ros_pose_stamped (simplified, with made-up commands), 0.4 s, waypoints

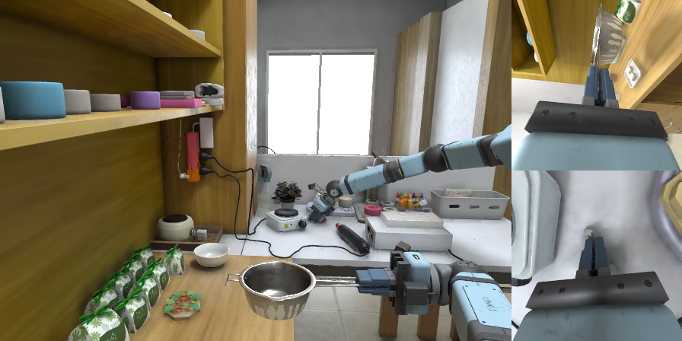R 609 -835 18, 47 -27 -84, -51 -86 0, 2. L 511 83 214, 100 9 -3, -3 0 -100, 4. Camera 596 695 535, 17 -96 -20, -98 -18 0
right_pose: {position: {x: 0.6088, y: -0.8353, z: 0.0177}, orientation: {x: 0.925, y: -0.252, z: 0.273, w: 0.074}}
right_gripper: {position: 0.0018}
left_pose: {position: {x: 0.5109, y: 0.0830, z: 0.2143}, orientation: {x: -0.529, y: 0.485, z: -0.470, w: 0.514}}
left_gripper: {position: 0.0036}

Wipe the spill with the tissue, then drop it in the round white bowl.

right_pose: {position: {x: 0.5638, y: -0.8240, z: 0.0158}, orientation: {x: 0.925, y: -0.253, z: 0.272, w: 0.075}}
right_gripper: {position: 0.0000}
left_pose: {position: {x: 0.5107, y: 0.0829, z: 0.2148}, orientation: {x: -0.527, y: 0.483, z: -0.472, w: 0.516}}
left_gripper: {position: 0.0000}
